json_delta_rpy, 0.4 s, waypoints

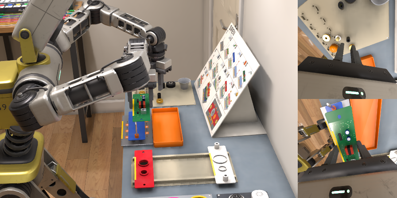R 367 53 114, 0 0 -100, 100 -6 0, 57. L 444 291 59, -1 0 -100, 75 -66 -1, 21. Base. Camera 306 -1413 912, 5 88 -47, 100 -8 -5

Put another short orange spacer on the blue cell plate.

{"right": {"position": {"x": -18.2, "y": 29.0, "z": 5.2}, "rotation": {"roll": 0.5, "pitch": 0.1, "yaw": 0.0}, "grip": 0.45}, "left": {"position": {"x": 5.9, "y": 6.6, "z": -4.7}, "rotation": {"roll": -0.2, "pitch": -0.3, "yaw": 1.6}}, "base": {"forward": -0.4, "left": 0.0, "turn_left": 0.0}}
